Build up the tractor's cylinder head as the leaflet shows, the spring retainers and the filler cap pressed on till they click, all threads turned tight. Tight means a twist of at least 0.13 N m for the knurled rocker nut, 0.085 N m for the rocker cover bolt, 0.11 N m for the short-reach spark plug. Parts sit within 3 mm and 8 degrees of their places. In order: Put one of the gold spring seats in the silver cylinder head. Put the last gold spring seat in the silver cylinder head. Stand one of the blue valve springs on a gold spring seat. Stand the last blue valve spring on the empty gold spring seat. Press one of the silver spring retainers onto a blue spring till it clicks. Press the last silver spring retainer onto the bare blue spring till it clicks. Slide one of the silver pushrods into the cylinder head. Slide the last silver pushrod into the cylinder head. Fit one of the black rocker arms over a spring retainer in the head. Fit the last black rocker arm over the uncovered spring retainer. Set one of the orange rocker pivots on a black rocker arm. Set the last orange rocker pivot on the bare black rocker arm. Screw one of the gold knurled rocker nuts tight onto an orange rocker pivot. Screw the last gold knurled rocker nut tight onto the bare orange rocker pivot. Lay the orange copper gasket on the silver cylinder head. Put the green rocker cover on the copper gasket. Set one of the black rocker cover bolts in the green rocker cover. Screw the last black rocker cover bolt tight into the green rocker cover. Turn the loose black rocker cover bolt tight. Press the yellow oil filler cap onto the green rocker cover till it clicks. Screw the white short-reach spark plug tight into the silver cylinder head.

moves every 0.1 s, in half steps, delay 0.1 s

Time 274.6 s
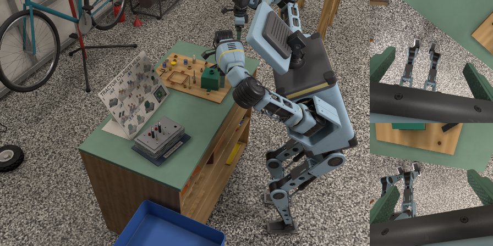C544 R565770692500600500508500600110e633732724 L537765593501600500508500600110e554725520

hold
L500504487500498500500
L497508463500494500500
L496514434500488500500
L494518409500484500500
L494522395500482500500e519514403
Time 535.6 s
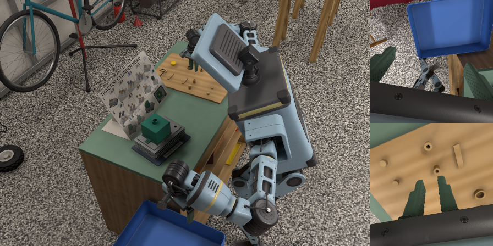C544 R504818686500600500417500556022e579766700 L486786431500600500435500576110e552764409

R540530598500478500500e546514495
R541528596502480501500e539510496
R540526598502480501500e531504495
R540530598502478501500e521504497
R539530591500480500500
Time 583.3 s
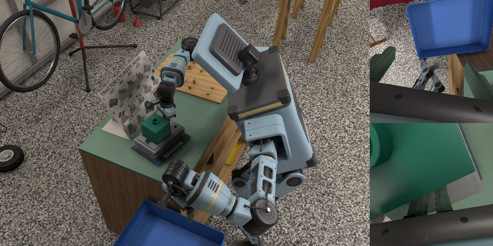C544 R466826579492599491438502578013e500763655 L486786431500600500435500576110e552764409

R497502501509388509500e497496496
R496500500509396509500
R497500501506434507500
R500498500501482503487
R502500501497542496500
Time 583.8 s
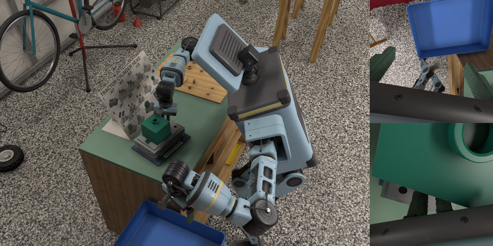C544 R465826579492599490401493509011e499762655 L486786431500600500435500576110e552764409

R503500499493588492500e500498500
R503500499492608489500
R503500499492612489500
R503500499492612489500e499500497
R501500498491604491500
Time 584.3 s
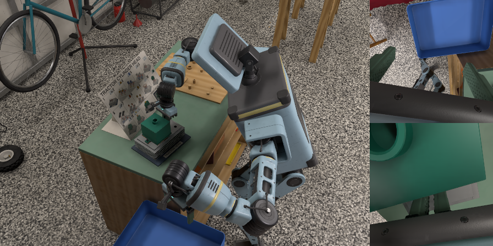C544 R466826579492599491440502580009e499763655 L486786431500600500435500576110e552764409

R500500500494566493500
R499500502497518496510
R498500504503458504504
R498500504507412510500e503494504
R499500502508392511500
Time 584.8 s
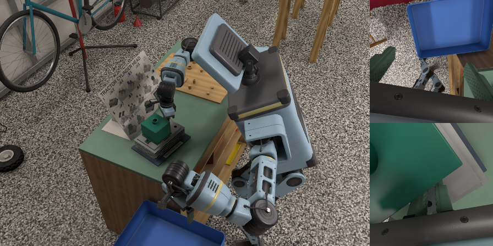C544 R466826579492599491446503584013e500763655 L486786431500600500435500576110e552764409

R496498503508388511500
R496502503509390509500e500498500
R496500500509396509500
R498500499506434507500
hold
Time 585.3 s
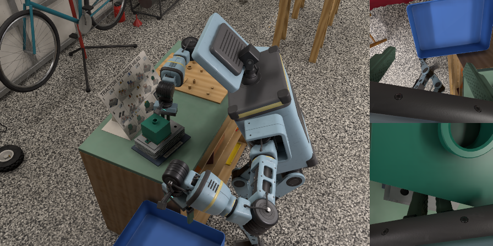C544 R465826579493599491401494513013e500762655 L486786431500600500435500576110e552764409

hold
hold
R502500501497546496487
R503500499493592490500e500498500
R504500497492610489500
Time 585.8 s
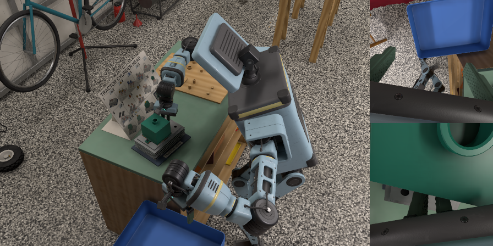C544 R465826579492599491405495531009e500762655 L486786431500600500435500576110e552764409

R504500497492610489500
R502500496490610489500e500500500
R501500498491604491500
R500500500494566495500
R499500502498518499510
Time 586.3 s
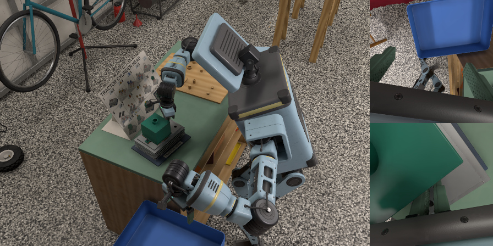C544 R466826578492599491473507596008e500763655 L486786431500600500435500576110e552764409

R498500504503460504504
R498500504507412508500e500496500
R496500503509392509500
R495500502508388511500
R497500501508388511500e500496500
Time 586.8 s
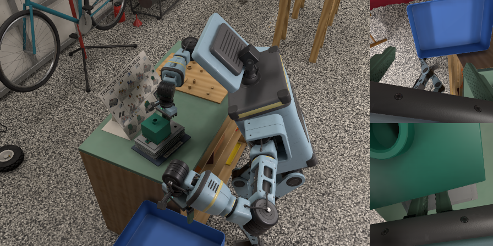C544 R466826579492599491423500564012e500762655 L486786431500600500435500576110e552764409

R497500501508396511500
R497500501506434507500
R500500500502482501488
R502500501497542496500
R503500499493588492500e500496500
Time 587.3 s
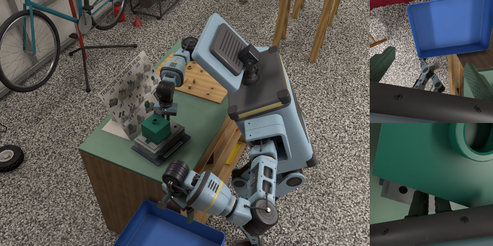C544 R465826579492599491403494522009e500763655 L486786431500600500435500576110e552764409

R503500499492608489500
R504500497492610489500
R504500497492610489500e499502497
R501500498492606489500
R500500500494566493500
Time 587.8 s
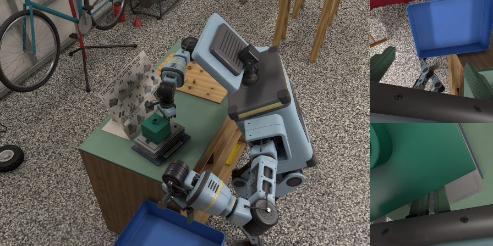C544 R466826578492599491457504590009e499762655 L486786431500600500435500576110e552764409

R499500502496518498510
R498500504503458504504
R498500504507412508500e500494500
R496500503508392511500
R497500501508390511500
